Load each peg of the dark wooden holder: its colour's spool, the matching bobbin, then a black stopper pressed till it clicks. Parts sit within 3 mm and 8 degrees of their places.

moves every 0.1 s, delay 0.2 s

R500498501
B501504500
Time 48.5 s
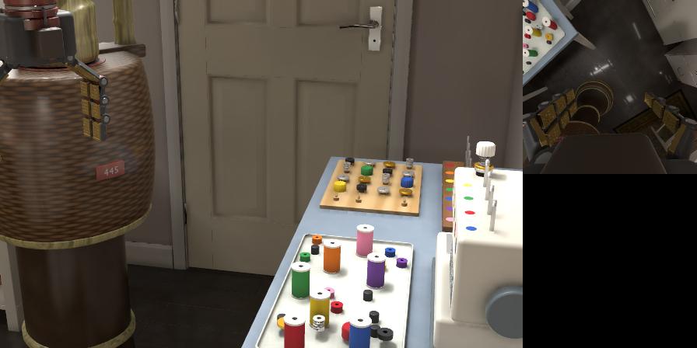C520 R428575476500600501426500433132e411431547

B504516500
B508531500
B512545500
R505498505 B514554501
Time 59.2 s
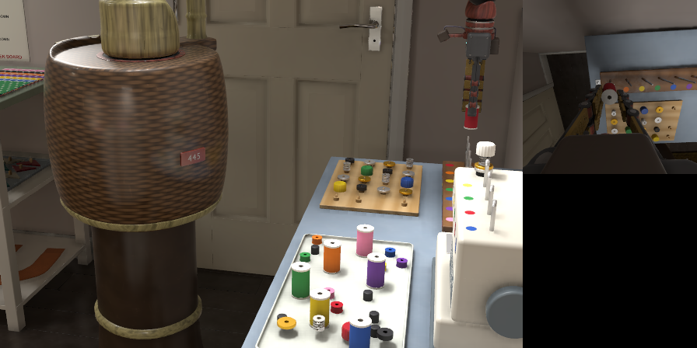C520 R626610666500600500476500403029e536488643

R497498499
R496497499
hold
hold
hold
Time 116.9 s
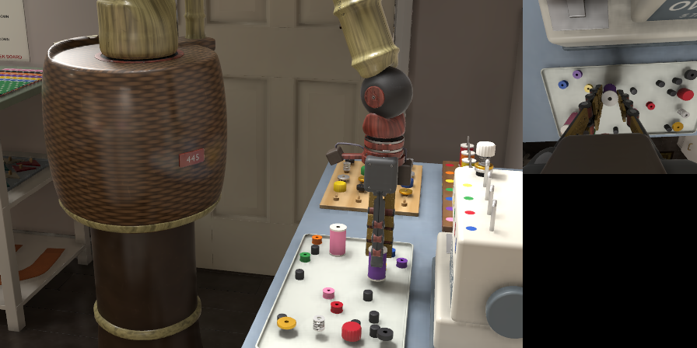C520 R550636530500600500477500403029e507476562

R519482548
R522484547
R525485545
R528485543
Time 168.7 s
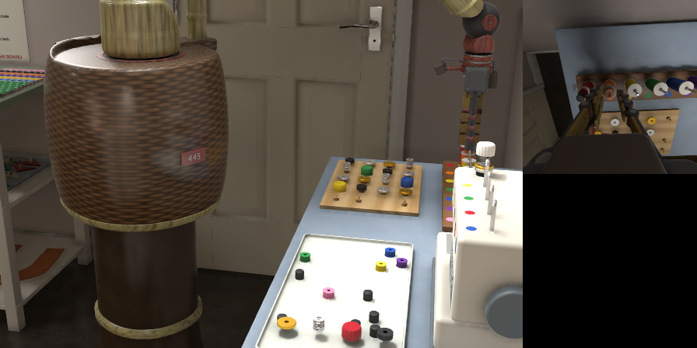C520 R622623651499600499476499403030e537489636

R470494458
R466507451
R468509451
R468509452
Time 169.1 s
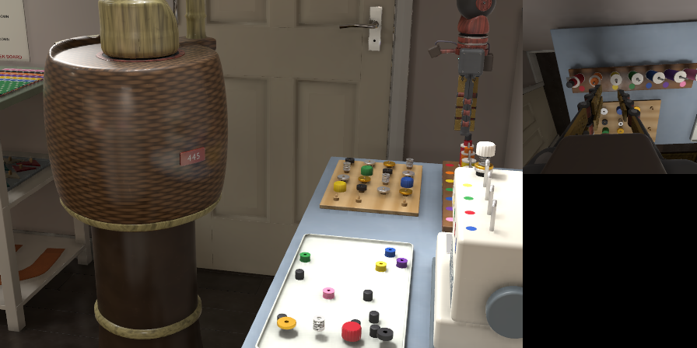C520 R612616638499600500476499403032e532478627

R466509452
R467508452
R467508451
R468509451
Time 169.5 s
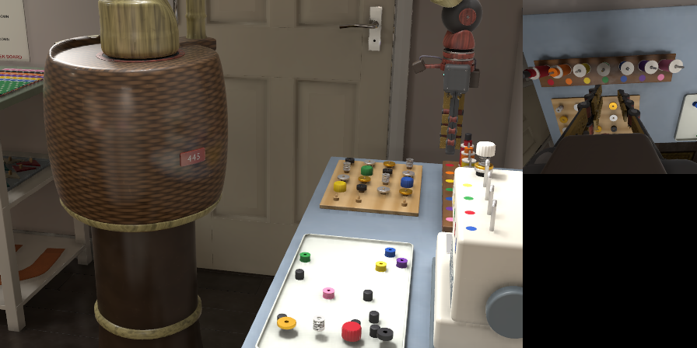C520 R599621618499600500476500403032e528473616

R468510451
R469510451
R469509451
R469509450
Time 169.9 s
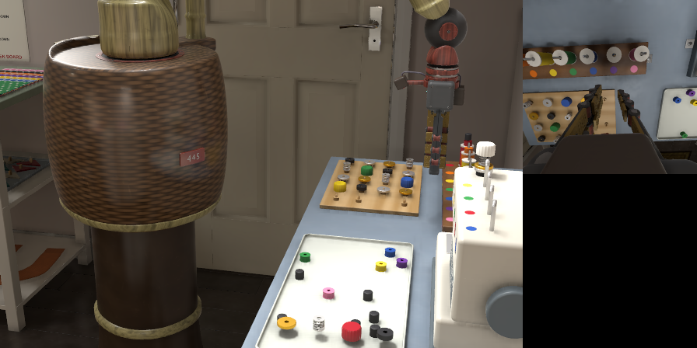C520 R587625598499600500476500403032e524471604

R469509450
R470509450
R470509450
R470509450
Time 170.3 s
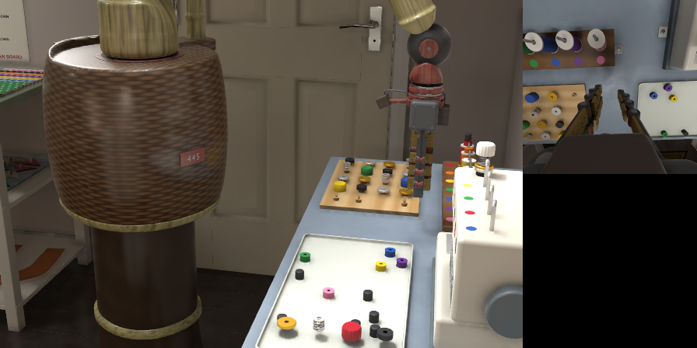C520 R575630578499600500476500403032e520472591

R470509450499500500500
R471509450
R472510451
R476510457
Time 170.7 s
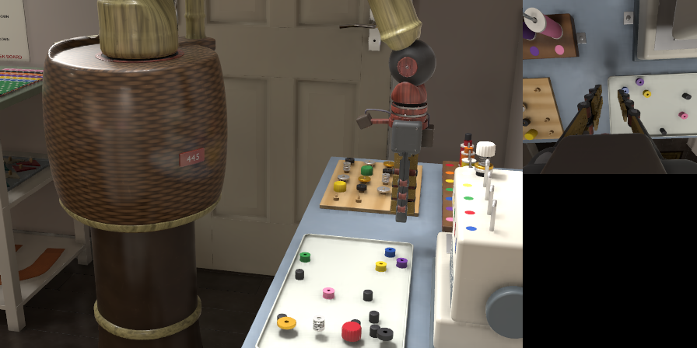C520 R563634558499600500476500403032e515474578

R480510465
R487510478
R492510488
R497506496
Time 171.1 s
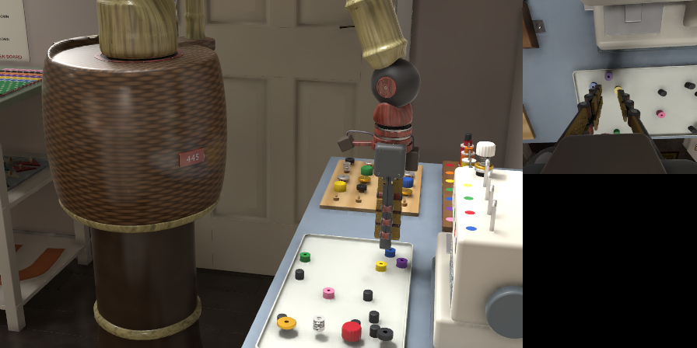C520 R554639541499600501476500403032e512478567

hold
hold
hold
R498505500
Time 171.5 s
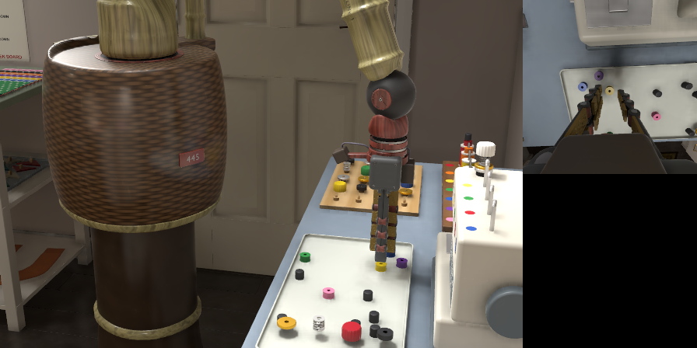C520 R553642539499600500476500403032e512479567

R499512500
R498515500
R499511500500500500487
R499506500
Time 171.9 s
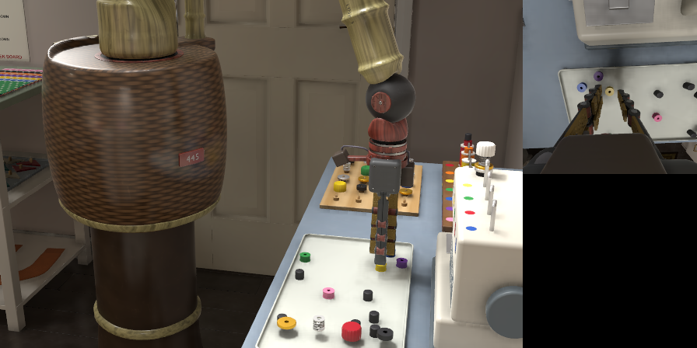C520 R553645539499600500476500403032e513483566

R499501500
hold
R498498501500500499485
hold
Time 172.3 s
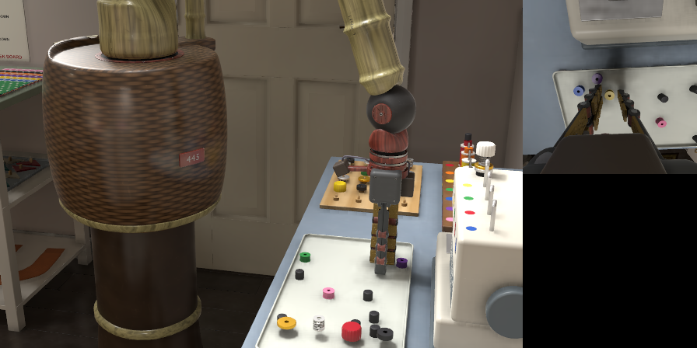C520 R553648539499600500476500403028e514485565

R499499500
R499499500500500500496
R499499500500500500496
hold
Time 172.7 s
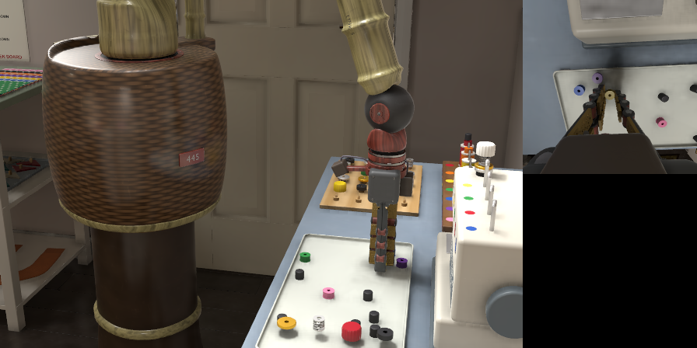C520 R553648539499600500476500403018e514485565

hold
hold
R501488504
R504478510
R512472524
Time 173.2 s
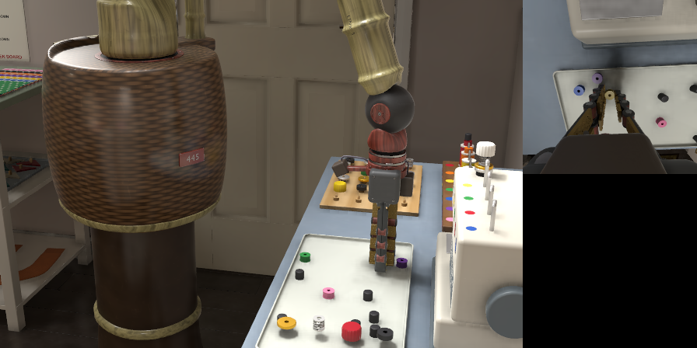C520 R553647540499600500476500403018e513484566

R518474539
R525478548
R527482550
R528486550
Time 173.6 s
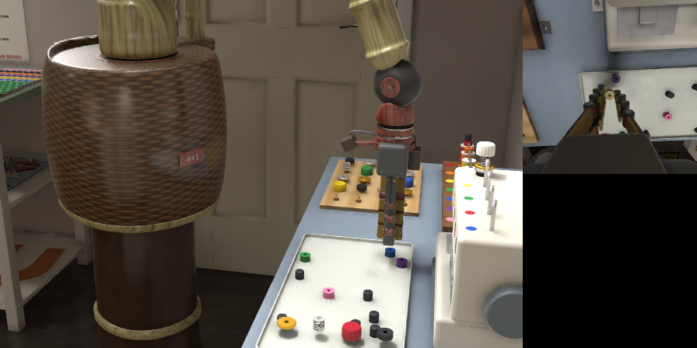C520 R560637553499600499476499403018e516475577

R530487549
R531487549
R532487549
R532488549
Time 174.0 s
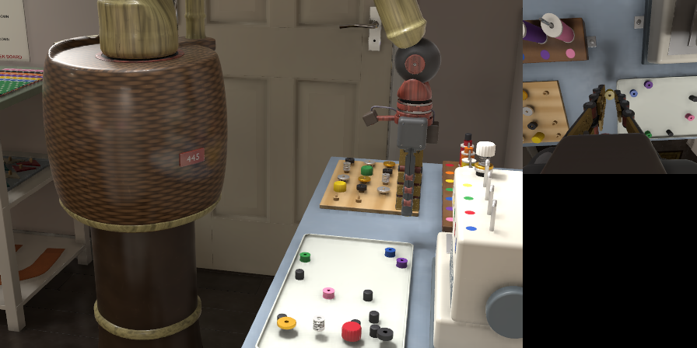C520 R573632573499600499477499403018e521473590

R532488549
R532488548
R532487548
R533487547
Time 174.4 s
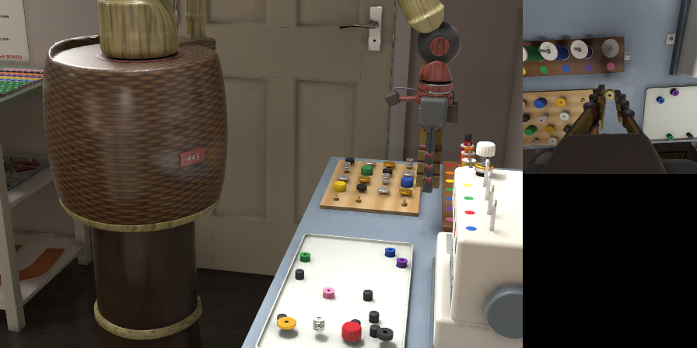C520 R586628593499600499476499403018e525473603

R533487547
R532488547
R532488548
R532488548
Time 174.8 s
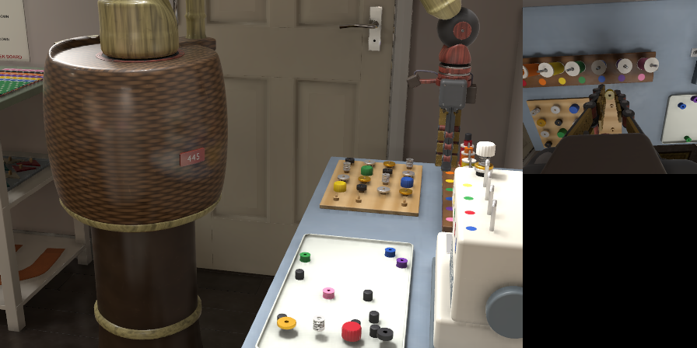C520 R600624612499600499476499403018e530476615

R531488546
R527491541
R522494535
R514501523
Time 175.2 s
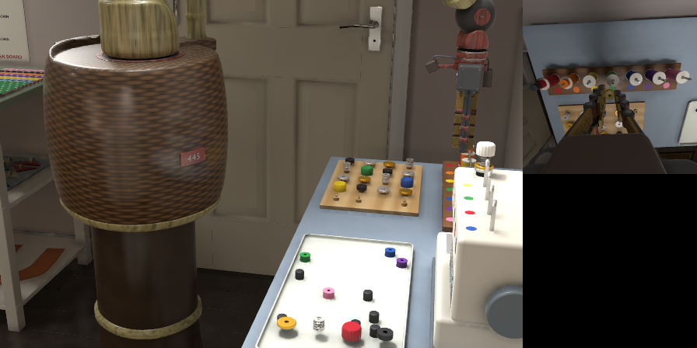C520 R614620631499600499476498403018e534482625

R507504512
R502504505
hold
R498498500
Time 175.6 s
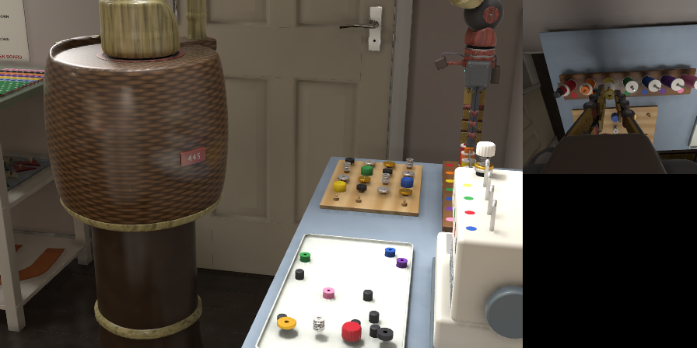C520 R618621638499600499476499403018e536486629

hold
hold
hold
hold
R499500500
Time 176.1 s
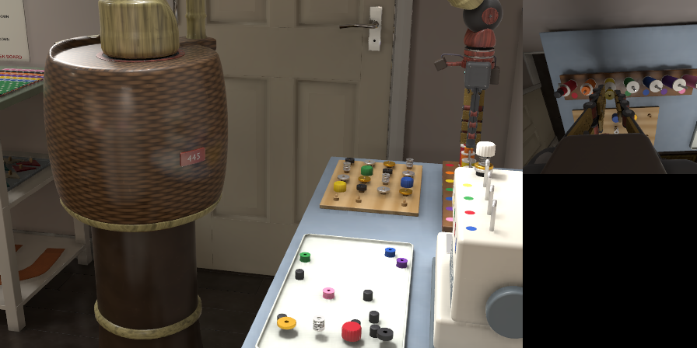C520 R618622638499600499476499403018e536486629

R498502500
R498503500
R498503500
R499503500
R499504500
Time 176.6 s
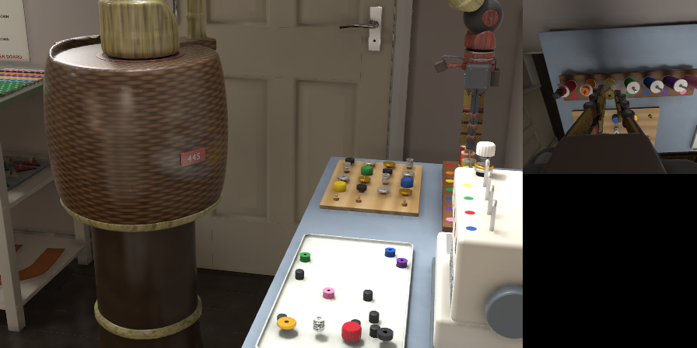C520 R618623638499600499476499403018e536487629

R499504500
R498503500
R498503500
R498503500
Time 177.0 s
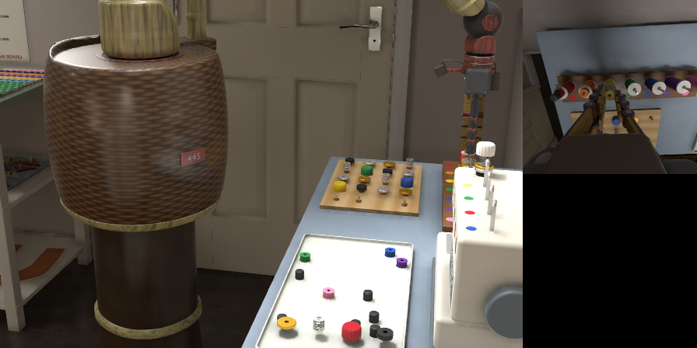C520 R618626638499600499476499403018e537489629

R498504500
R498503500
R498504500
R498502500500500500511
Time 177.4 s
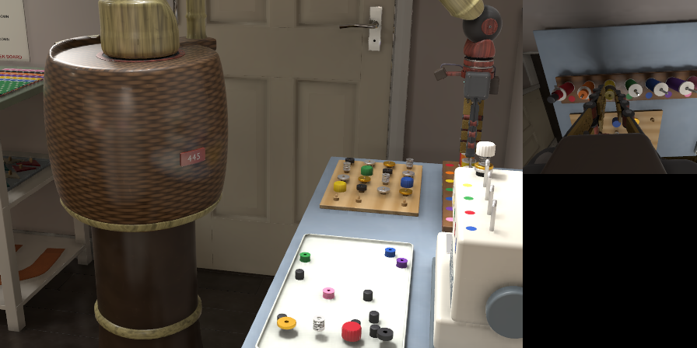C520 R618628638499600499476499403018e537491629

hold
hold
hold
hold
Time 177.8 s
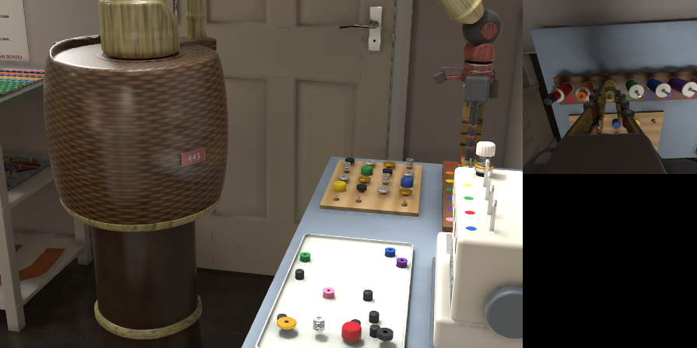C520 R618629638499600499476499403018e538492629

R499498500
hold
hold
hold
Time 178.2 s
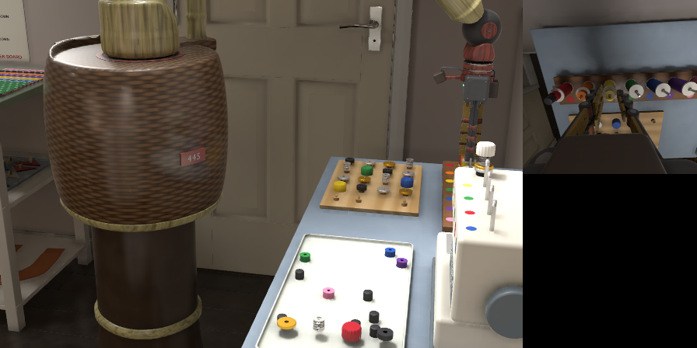C520 R618629638499600499476499403029e538492629

hold
R498486500500500500503
R497474499
R490463492500501500500
R479464483500502500500
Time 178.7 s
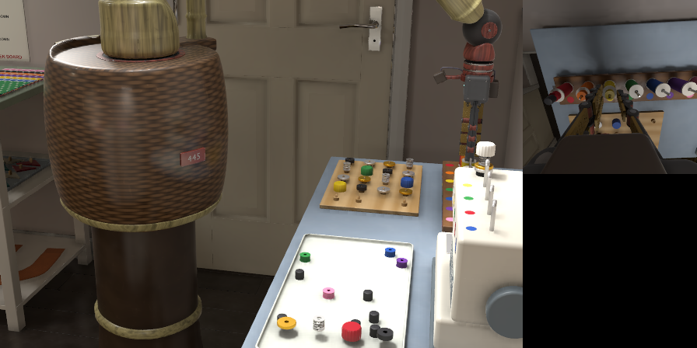C520 R618626638499600499476499403029e537488629

R468476472500503500500
R460493464500503500500
R456507460500503501500
R457509461500503501500
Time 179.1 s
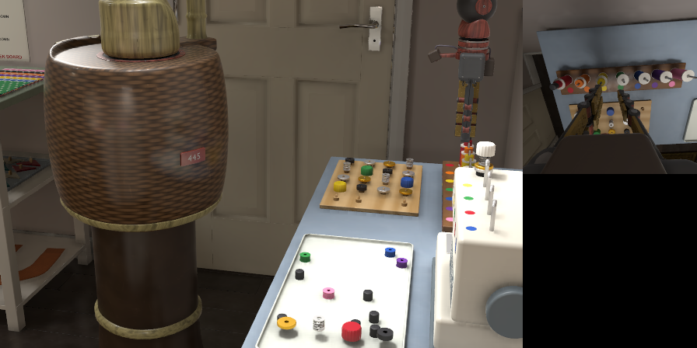C520 R609615630500600499474499404032e530474623

R457509462500503501500
R456509462499504500500
R456509461499503500500
R456509461499503500500
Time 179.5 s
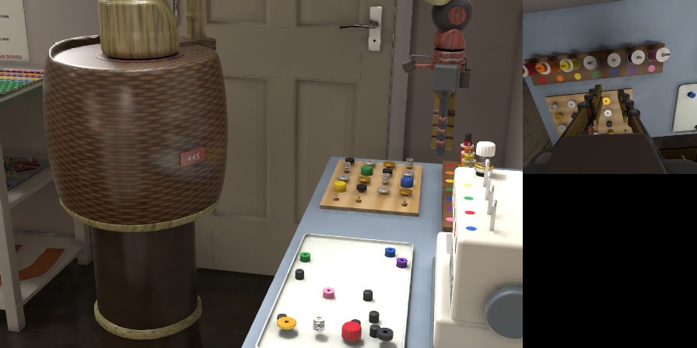C520 R592620614499600500469500405032e524468614

R456509461500503501500
R456509462500503501500
R456509461500503500500
R457509461499503500500
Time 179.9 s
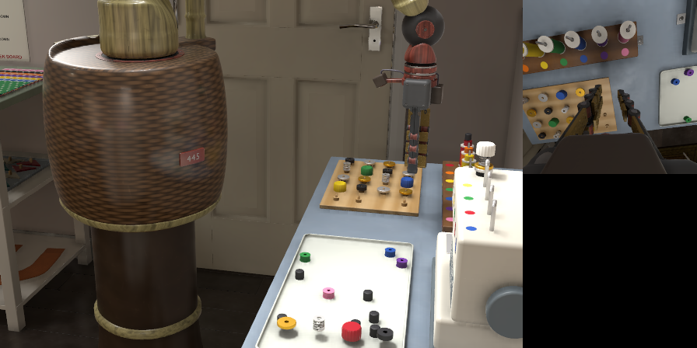C520 R574624598499600500465500406032e519465604

R456510461499503501500
R457509462499503501500
R456509461499503500500
R456509461499503500500
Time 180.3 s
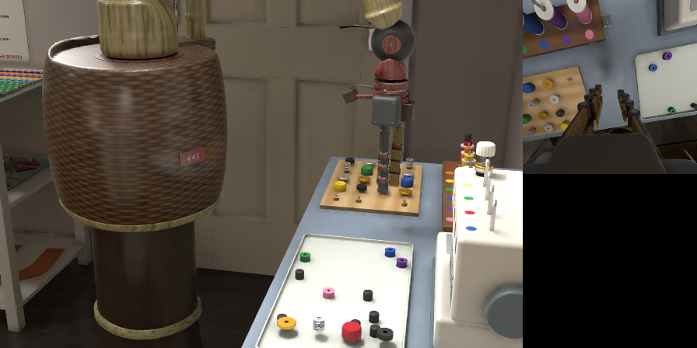C520 R557629582499600500461500408032e513464593

R456509461499503500500
R457509461499503500500
R457509462500503501500
R459510463500503501500
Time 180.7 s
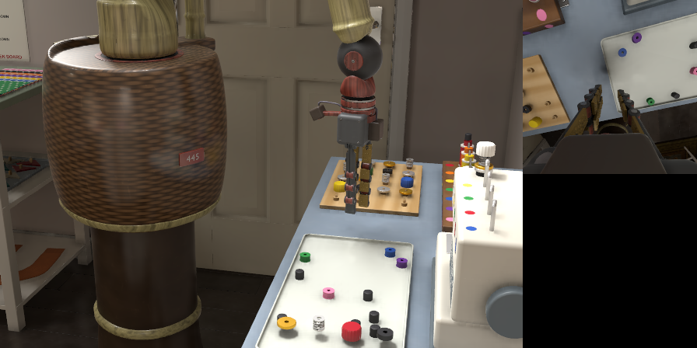C520 R539633566500600500457500410032e507465580

R463510467499503500500
R469511473499503500500
R479511483
R489510491499501501500
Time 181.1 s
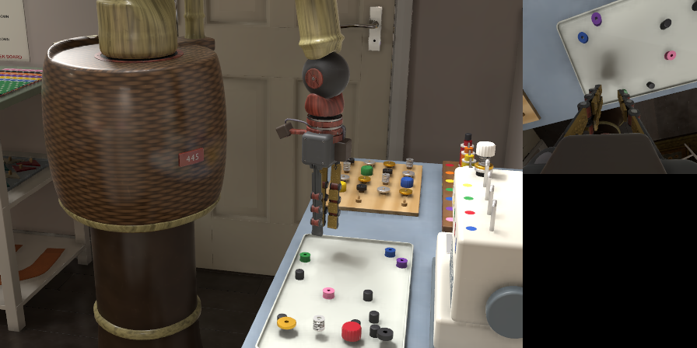C520 R524638552500600500453500411032e500468568

R496506497
R499501499
hold
hold
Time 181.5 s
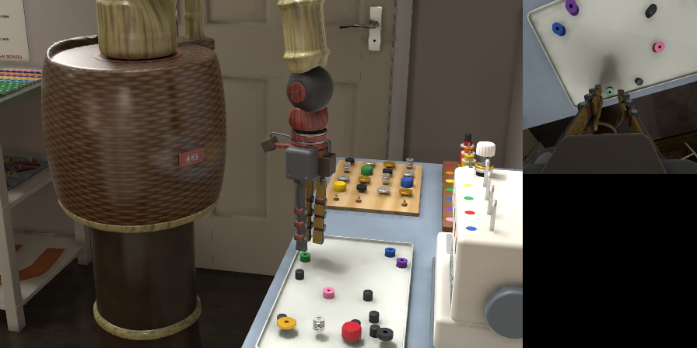C520 R520641549499600500452499412032e500471565

R499506500
R499513500
R499515500
R499510500500500499487
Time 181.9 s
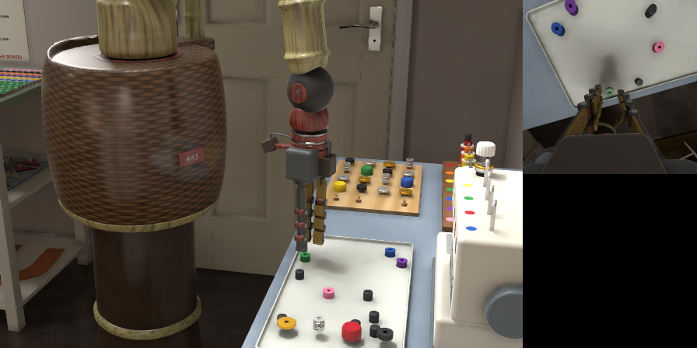C520 R520643549499600500452499412032e501473565

R499505500
R498502501
hold
hold
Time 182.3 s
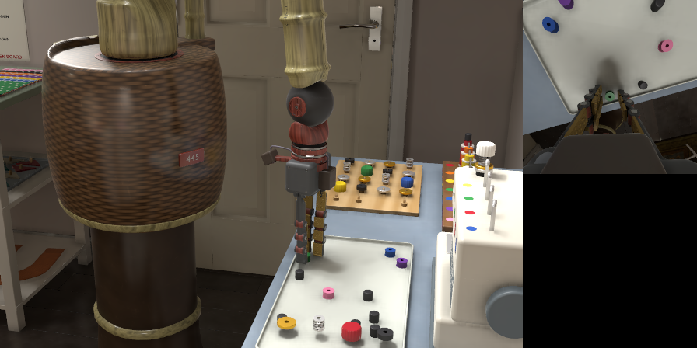C520 R520648549499600500452500412030e502476563

hold
R499498499500500500494
hold
R499498500
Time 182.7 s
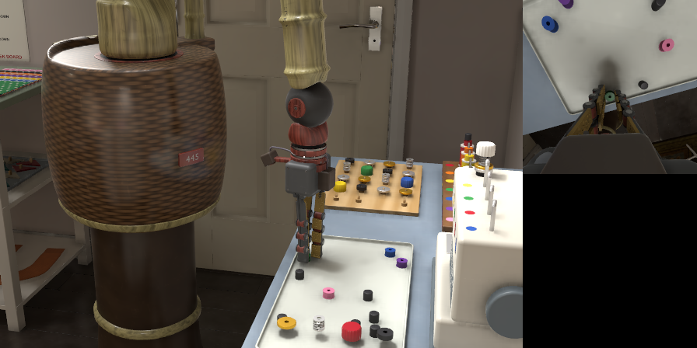C520 R520648549499600500452500412019e502477563

hold
hold
hold
R503491504500499500500
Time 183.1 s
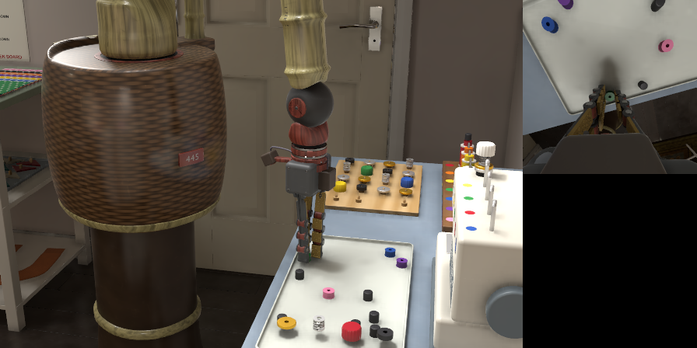C520 R520648549499600500452500412018e502476563

R510484509500498500500
R523480518500498500500
R533481527500497500500
R539483532500497500500
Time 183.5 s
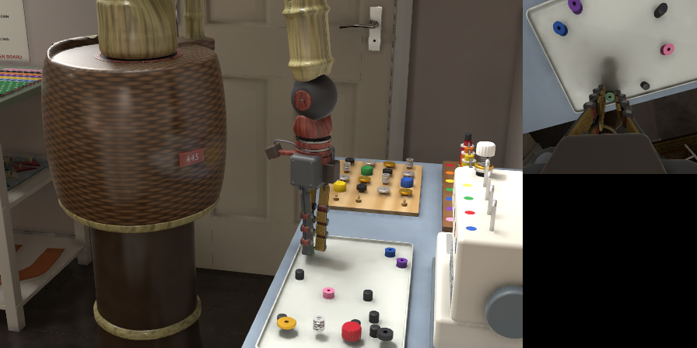C520 R524643552499600500454499411018e503473568

R541484533500497500500
R541486534501497499500
R541487534501497499500
R541488534501497499500
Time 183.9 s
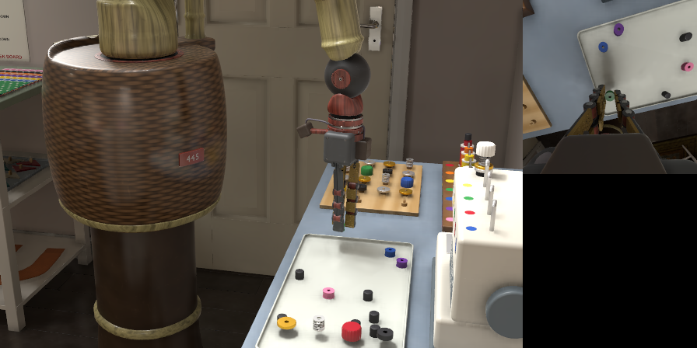C520 R541637565499600499458498409018e510469581

R542487534501497500500
R542487534501497500500
R542487534501496499500
R541488534501496499500
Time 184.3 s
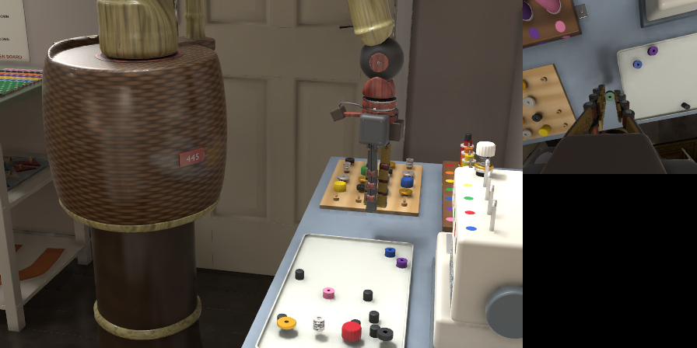C520 R559633579498600499462498408018e516468593

R541487534501497499500
R542487534501497499500
R542487534501497499500
R541487533500497500500
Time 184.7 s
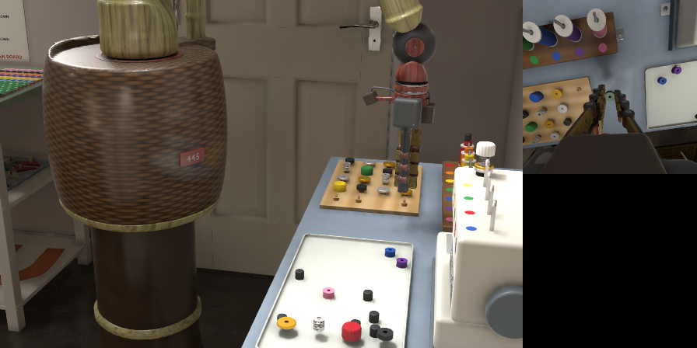C520 R576628593499600499466499406018e522470603

R541487533500497500500
R541486534500497499500
R541487534501497499500
R540487533501497499500
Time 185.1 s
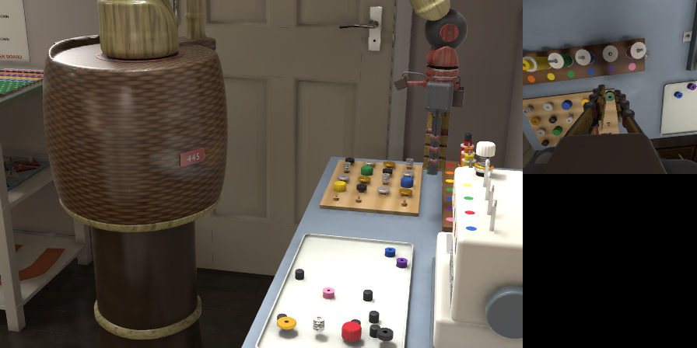C520 R594624606498600499470498404018e527473611

R539489532501496499500
R534491528500496499500
R528495523500497499500
R518500515
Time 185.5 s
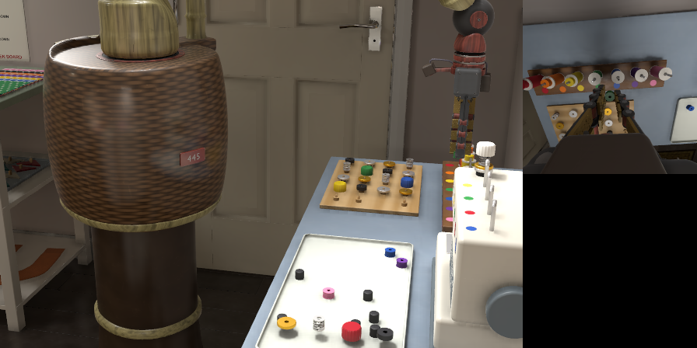C520 R610620619498600499475499403018e533479619

R508504508
R502503502
hold
R499498500
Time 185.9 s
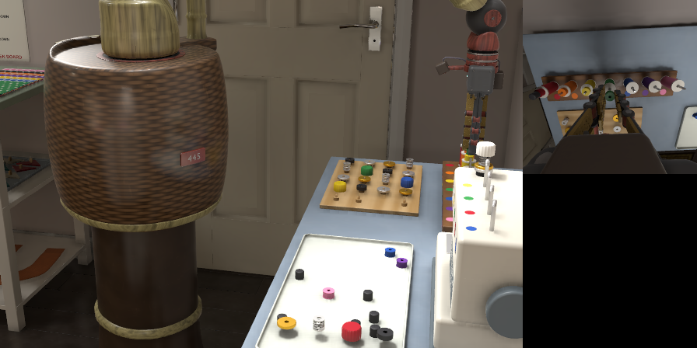C520 R615621624499600499476499403018e535483621

hold
hold
R498499500
R498501500
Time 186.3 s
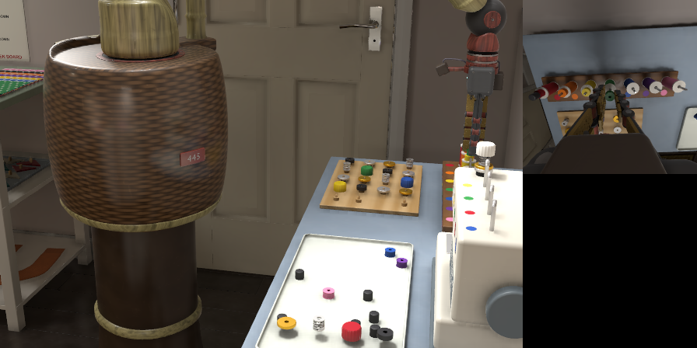C520 R616621624499600499476499403018e535484621

R498503500
R499503500
R499503500
R498503500
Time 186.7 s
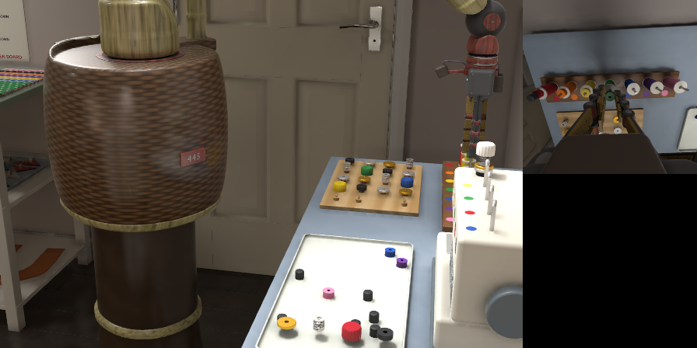C520 R616623624499600499476499403018e535485621

R497504500
R498504500
R498504500
R499503500
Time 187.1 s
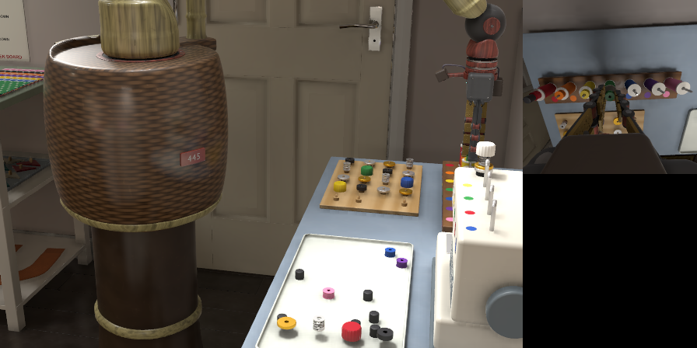C520 R616625624499600499476499403018e536486621

R499503500
R499503500
R498503500
R498503500500500500511
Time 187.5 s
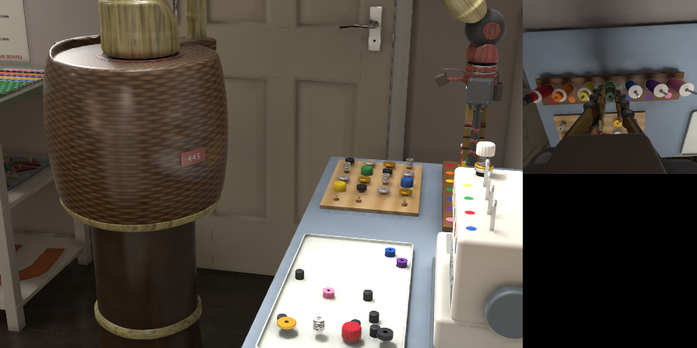C520 R616628624499600499476499403018e537488621

hold
hold
hold
hold
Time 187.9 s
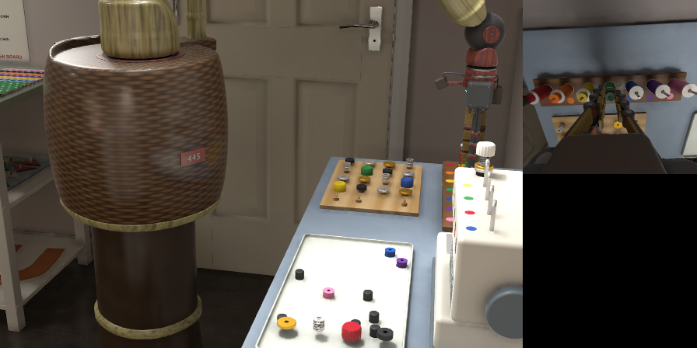C520 R616629624499600499476499403019e537489621

hold
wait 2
R499488500500500500503
R498476499
R492465493
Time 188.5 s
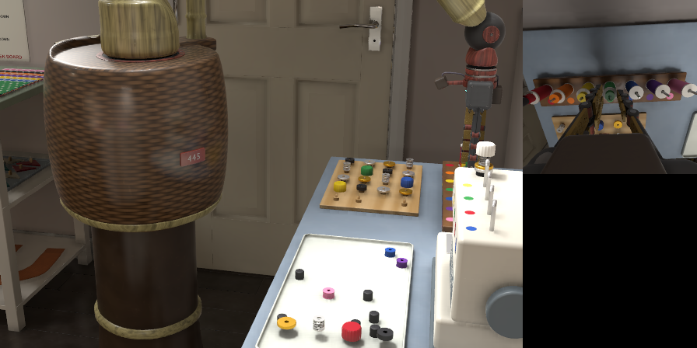C520 R615629624499600499476499403029e537488621

R483464484
R473478472
R467495463
R462511459
